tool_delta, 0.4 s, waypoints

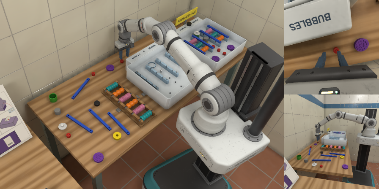R -32 1212 1387, 0 100 -1, -81 0 -58, 37. Base. Camera 1255, 5 75 66, 100 -7 0

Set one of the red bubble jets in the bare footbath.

R501515501 B500500500
